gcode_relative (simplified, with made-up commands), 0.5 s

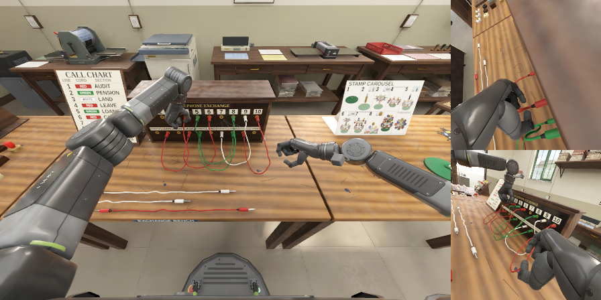R 456 -218 156, 1 53 -85, 77 54 34, 7, tips 17 31 106, 18 63 108, 7 44 74, -10 41 66, -21 39 60. L 646 192 179, 20 -34 -92, 15 -92 37, 8, tips 17 -30 107, 18 -64 108, 6 -43 74, -10 -40 65, -22 -39 58. Base. Head 0 46. Camera 86 -2 611, 68 0 -73, 0 -100 0

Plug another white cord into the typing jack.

T1 G91 G1 X-0.4 Y0.2 Z0.3 A0.0 B0.0 C0.0 S8.0
T2 G91 G1 X-107.3 Y13.6 Z20.8 A0.3 B-1.3 C-14.5 S7.1
T2 M100 (thumb) -0.1 -1.1 -1.2
T2 M100 (index) 0.8 1.1 -0.8
T2 M100 (ring) 0.0 0.1 1.3
M100 (base) -0.3 0.0 0.0
